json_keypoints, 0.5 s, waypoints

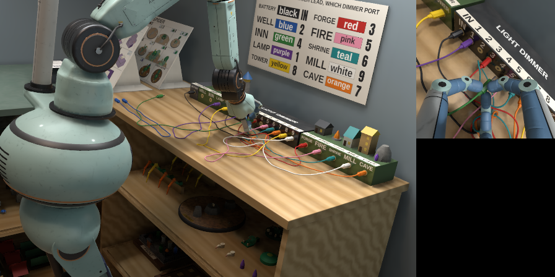R 570 53 48, 67 31 -67, 40 -91 -1, 11, tips 0 -14 132, 11 6 132, -12 7 133. Base. Camera -437 -1158 539, 54 77 -34, 84 -54 11
{"arm": {"points": [489.6, 15.9, 128.5, 564.2, 66.5, 48.0, 576.6, 38.5, 47.6], "thumb": [0.0, -13.9, 132.2], "index": [10.7, 5.5, 131.8], "middle": [-11.9, 7.5, 132.5]}, "base": [0.0, 0.0, 0.000]}

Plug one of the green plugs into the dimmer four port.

{"arm": {"points": [506.5, 18.1, 110.7, 583.3, 63.9, 30.1, 591.4, 45.6, 29.8], "thumb": [0.0, -11.0, 130.2], "index": [6.7, 4.6, 129.8], "middle": [-6.9, 4.5, 129.5]}}
